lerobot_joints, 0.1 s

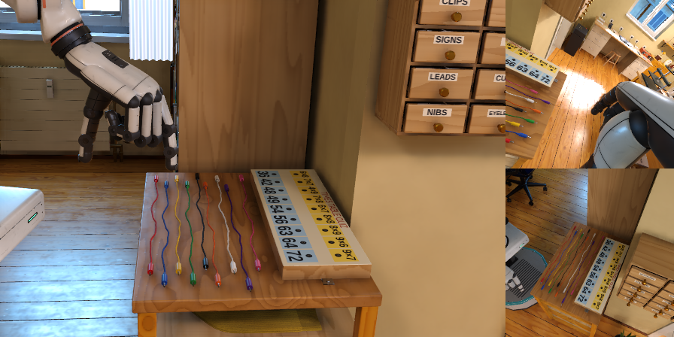R joints 30 -17 119 9 55 -56, 493 -149 1091, 0 0 -100, 100 0 0, 88, tips 22 -10 176, 21 138 178, 9 62 106, -14 57 94, -30 55 85. Torso joints 461. Base. Camera 781 -1085 1438, -8 93 -35, 99 10 5
{"j1.pos": 29.6, "j2.pos": -16.7, "j3.pos": 119.0, "j4.pos": 9.2, "j5.pos": 55.1, "j6.pos": -55.8, "grip.pos": 65, "thumb_x.pos": 21.5, "thumb_y.pos": -9.6, "thumb_z.pos": 176.4, "index_x.pos": 21.2, "index_y.pos": 137.9, "index_z.pos": 178.3, "middle_x.pos": 8.5, "middle_y.pos": 61.7, "middle_z.pos": 105.8, "ring_x.pos": -14.2, "ring_y.pos": 56.5, "ring_z.pos": 94.3, "little_x.pos": -30.3, "little_y.pos": 55.3, "little_z.pos": 85.1, "t1.pos": 460.7, "forward.pos": 0.0, "left.pos": 0.0, "turn_left.pos": 0.0}

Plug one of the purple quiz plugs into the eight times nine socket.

{"j1.pos": 25.4, "j2.pos": -20.8, "j3.pos": 122.3, "j4.pos": 6.6, "j5.pos": 53.8, "j6.pos": -49.8, "grip.pos": 53, "thumb_x.pos": 21.5, "thumb_y.pos": 3.4, "thumb_z.pos": 176.4, "index_x.pos": 21.2, "index_y.pos": 126.9, "index_z.pos": 178.3, "middle_x.pos": 8.6, "middle_y.pos": 62.1, "middle_z.pos": 106.0, "ring_x.pos": -14.3, "ring_y.pos": 56.6, "ring_z.pos": 94.2, "little_x.pos": -29.9, "little_y.pos": 55.4, "little_z.pos": 84.6, "t1.pos": 460.7, "forward.pos": 0.0, "left.pos": 0.0, "turn_left.pos": 0.0}
